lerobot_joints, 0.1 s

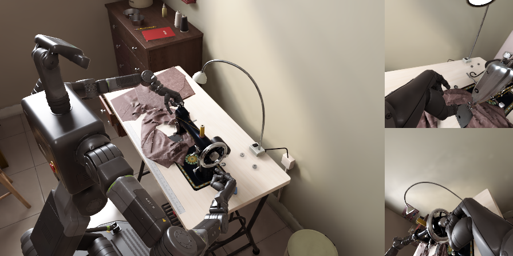R joints -3 80 -38 101 42 40 110, 402 -314 974, 26 97 -1, 97 -26 0, 0, tips 21 44 80, 17 47 124, 6 44 75, -10 40 66, -22 38 60. L joints 48 36 -47 63 104 -54 -8, 566 168 885, -24 -67 -71, -94 34 0, 26, tips 16 -18 124, 15 -75 125, 6 -44 74, -10 -40 66, -21 -39 60. Torso joints 338. Base. Camera -204 -904 1967, 47 57 -67, 77 -63 0
{"right_j1.pos": -3.1, "right_j2.pos": 80.5, "right_j3.pos": -37.6, "right_j4.pos": 101.3, "right_j5.pos": 42.4, "right_j6.pos": 40.1, "right_j7.pos": 110.3, "right_grip.pos": 0, "right_thumb_x.pos": 21.1, "right_thumb_y.pos": 44.1, "right_thumb_z.pos": 80.2, "right_index_x.pos": 17.4, "right_index_y.pos": 46.8, "right_index_z.pos": 124.2, "right_middle_x.pos": 5.9, "right_middle_y.pos": 43.7, "right_middle_z.pos": 74.5, "right_ring_x.pos": -10.0, "right_ring_y.pos": 40.3, "right_ring_z.pos": 66.2, "right_little_x.pos": -22.2, "right_little_y.pos": 38.4, "right_little_z.pos": 60.3, "left_j1.pos": 47.6, "left_j2.pos": 36.4, "left_j3.pos": -46.6, "left_j4.pos": 63.3, "left_j5.pos": 103.5, "left_j6.pos": -53.9, "left_j7.pos": -7.6, "left_grip.pos": 27, "left_thumb_x.pos": 15.6, "left_thumb_y.pos": -18.0, "left_thumb_z.pos": 124.2, "left_index_x.pos": 15.3, "left_index_y.pos": -74.8, "left_index_z.pos": 125.0, "left_middle_x.pos": 6.4, "left_middle_y.pos": -43.5, "left_middle_z.pos": 74.1, "left_ring_x.pos": -10.1, "left_ring_y.pos": -40.3, "left_ring_z.pos": 65.9, "left_little_x.pos": -21.3, "left_little_y.pos": -39.1, "left_little_z.pos": 59.6, "t1.pos": 338.2, "forward.pos": 0.0, "left.pos": 0.0, "turn_left.pos": 0.0}

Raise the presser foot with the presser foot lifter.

{"done": true}
